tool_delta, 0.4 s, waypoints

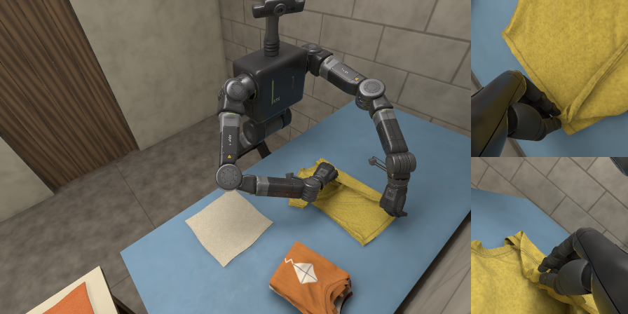R 312 868 758, 34 84 42, 53 -54 66, 0, tips 15 40 125, 23 52 126, 3 51 126, -12 47 122, -28 49 109. L 532 871 569, 58 81 6, 65 -50 57, 0, tips 16 -37 126, 22 -50 126, 4 -48 126, -12 -47 122, -28 -49 109. Base. Camera 1712, -6 69 72, 100 9 0

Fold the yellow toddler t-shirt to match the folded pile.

R500500500506499501501t502502497i498504499m501508499r499511501l499512501 L501499500506500498500t500496497i499495500m500491499r499488501l499489501 B500500500
